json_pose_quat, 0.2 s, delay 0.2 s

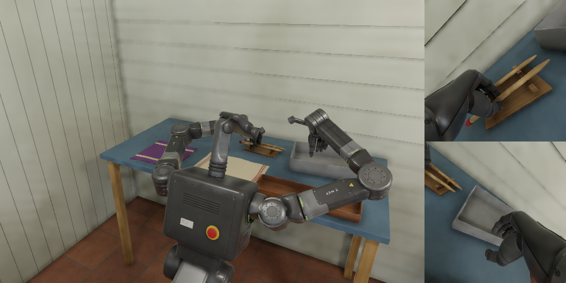R 541 -263 992, 7 0 -100, 100 -5 7, 41, tips 15 19 124, 21 75 125, 4 75 125, -12 76 122, -27 78 109. L 717 54 883, 23 -4 -97, -96 15 -23, 8, tips 15 -34 125, 20 -57 126, 4 -57 125, -12 -54 122, -28 -53 109. Base. Camera -684 -408 1570, 80 43 -42, 47 -88 0
{"right": {"position": [0.541, -0.263, 0.992], "rotation": [0.023, 0.725, 0.687, 0.026], "gripper": 0.041, "thumb": [0.015, 0.019, 0.124], "index": [0.021, 0.075, 0.125], "middle": [0.004, 0.075, 0.125], "ring": [-0.012, 0.076, 0.122], "little": [-0.027, 0.078, 0.109]}, "left": {"position": [0.717, 0.054, 0.883], "rotation": [0.075, -0.646, 0.754, -0.088], "gripper": 0.008, "thumb": [0.015, -0.034, 0.125], "index": [0.020, -0.057, 0.126], "middle": [0.004, -0.057, 0.125], "ring": [-0.012, -0.054, 0.122], "little": [-0.028, -0.053, 0.109]}, "base": [0.000, 0.000, 0.000]}

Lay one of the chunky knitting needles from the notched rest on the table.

{"right": {"position": [0.540, -0.263, 0.992], "gripper": 0.042}, "left": {"position": [0.640, 0.074, 0.903], "rotation": [0.056, -0.658, 0.748, -0.064], "gripper": 0.000, "thumb": [0.016, -0.047, 0.121], "index": [0.020, -0.049, 0.124], "middle": [0.004, -0.054, 0.124], "ring": [-0.013, -0.052, 0.122], "little": [-0.028, -0.054, 0.109]}}
